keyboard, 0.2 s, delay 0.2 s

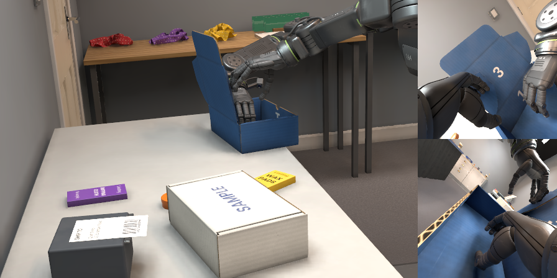R 75 449 1539, 5 94 -33, 14 -33 -93, 46, tips 14 11 100, 17 70 105, 3 70 105, -10 70 102, -23 72 91. L 76 326 1443, -38 93 5, 92 38 -9, 55, tips 12 -6 104, 18 -73 106, 3 -75 105, -11 -72 102, -23 -74 92. Base. Camera 1270, -2 29 96, 100 7 0

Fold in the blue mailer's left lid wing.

R> z13 L> d12 f1 s17 i1 e9 l3 x1 middle 0 1 0
